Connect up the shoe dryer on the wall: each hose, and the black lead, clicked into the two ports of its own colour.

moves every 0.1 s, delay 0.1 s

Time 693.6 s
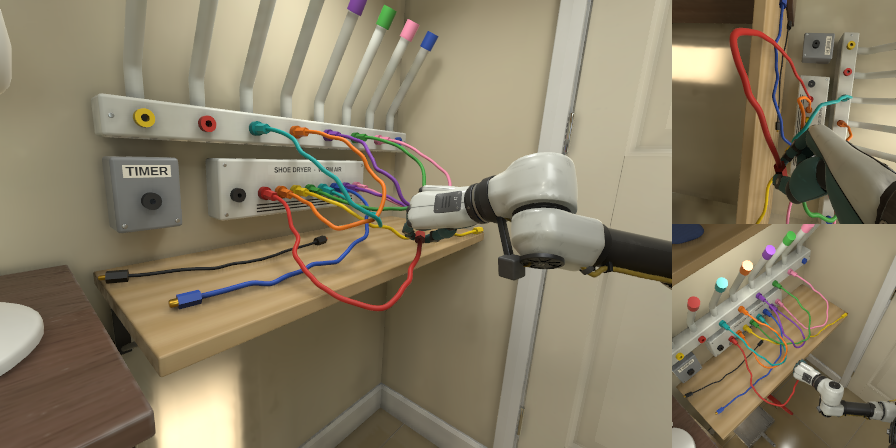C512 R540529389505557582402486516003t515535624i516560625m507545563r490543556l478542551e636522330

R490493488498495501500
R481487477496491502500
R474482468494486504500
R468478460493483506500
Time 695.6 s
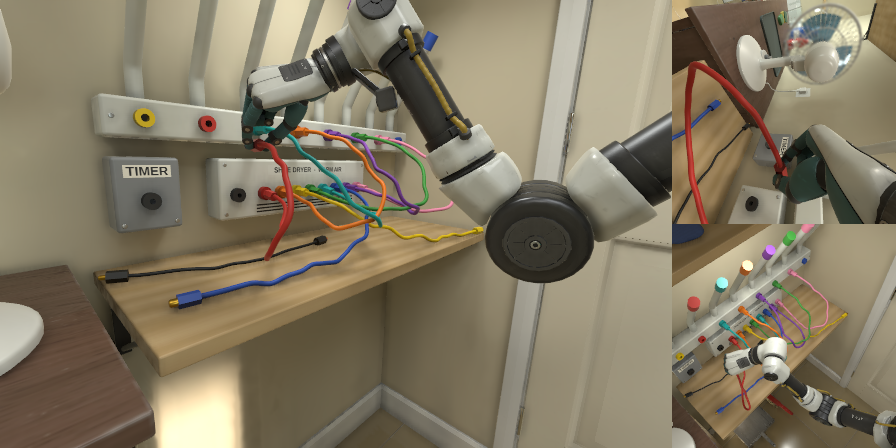C512 R466487375454572551422494438003t515535624i516560625m507545563r490543556l478542551e549503336

R459470517500489495500
R470480516500493497500
R481489513
R491496507
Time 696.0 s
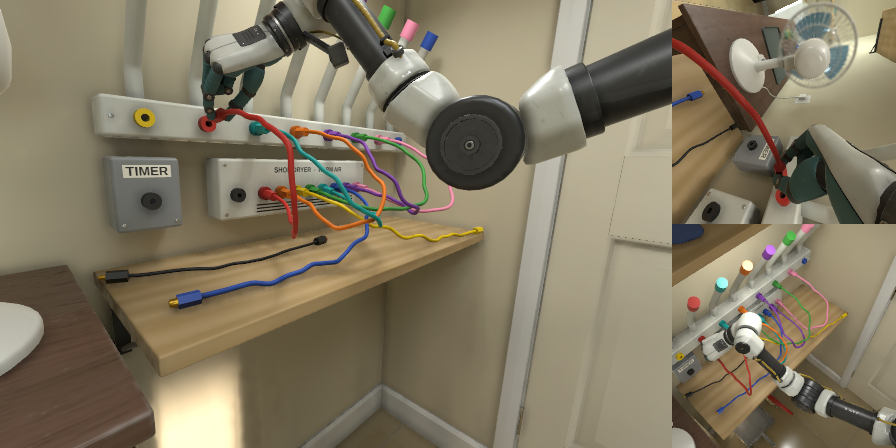C512 R451478382453576545430500428003t514535624i516560625m507545563r490543556l478542551e539485340

R497498503
hold
hold
hold
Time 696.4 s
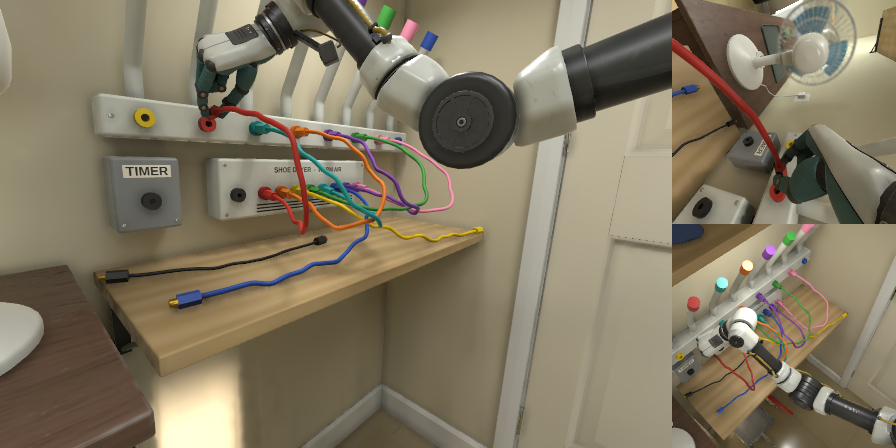C512 R451478384453576546430500428003t514535624i516560625m507545563r490543556l478542551e538484340

R501500500501500501500
R501502502503499503500
R502505505505499506500
R503507507507499507500
R503508507506499507500
